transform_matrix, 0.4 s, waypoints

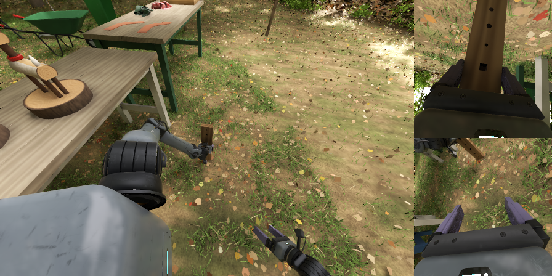R 447 84 370, -31 72 -62, 86 -6 -50, 94. L 280 687 251, 25 71 -66, -94 34 0, 82. Base. Head 80 52. Camera 173 74 1147, 11 61 -79, 98 -18 0
right matrix: 0.400 0.863 -0.308 0.447 0.692 -0.064 0.719 0.084 0.601 -0.501 -0.623 0.370; gripper: 0.094
left matrix: -0.223 -0.941 0.254 0.280 -0.619 0.338 0.709 0.687 -0.753 0.000 -0.658 0.251; gripper: 0.082
base: 0.000 0.000 0.000
head: 1.395 0.909

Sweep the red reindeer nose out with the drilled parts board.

right matrix: 0.398 0.863 -0.310 0.446 0.693 -0.062 0.718 0.085 0.601 -0.501 -0.623 0.369
left matrix: -0.222 -0.941 0.255 0.280 -0.617 0.338 0.711 0.687 -0.755 0.000 -0.656 0.251; gripper: 0.072
